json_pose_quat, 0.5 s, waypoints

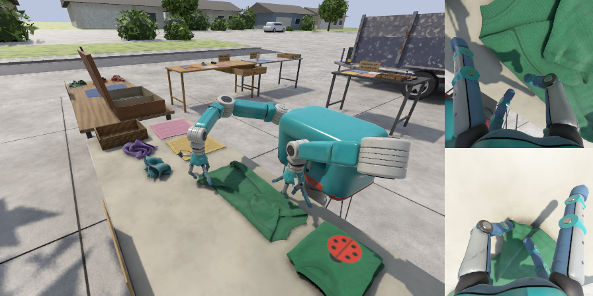R 580 -216 35, 1 1 -100, -99 -12 -1, 29, tips 0 -22 122, 93 0 112, 0 20 121, -96 0 109. L 304 98 47, 0 0 -100, 99 14 0, 26, tips 0 20 123, 92 0 112, 0 -20 123, -93 0 111. Base. Camera 862 562 640, -40 -78 -49, -89 46 -1
{"right": {"position": [0.580, -0.216, 0.035], "rotation": [0.008, -0.750, 0.662, 0.000], "gripper": 0.029, "thumb": [0.000, -0.022, 0.122], "index": [0.093, 0.000, 0.112], "middle": [0.000, 0.020, 0.121], "ring": [-0.096, 0.000, 0.109]}, "left": {"position": [0.304, 0.098, 0.047], "rotation": [0.001, -0.657, -0.754, 0.001], "gripper": 0.026, "thumb": [0.000, 0.020, 0.123], "index": [0.092, 0.000, 0.112], "middle": [0.000, -0.020, 0.123], "ring": [-0.093, 0.000, 0.111]}, "base": [0.000, 0.000, 0.000]}

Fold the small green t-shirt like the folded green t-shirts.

{"right": {"rotation": [0.007, -0.750, 0.662, 0.001], "gripper": 0.035, "thumb": [0.000, -0.025, 0.123], "index": [0.096, 0.000, 0.108], "middle": [0.000, 0.025, 0.123], "ring": [-0.096, 0.000, 0.108]}, "left": {"position": [0.303, 0.097, 0.047], "rotation": [0.000, -0.658, -0.753, -0.002], "index": [0.096, 0.000, 0.108], "ring": [-0.096, 0.000, 0.108]}}
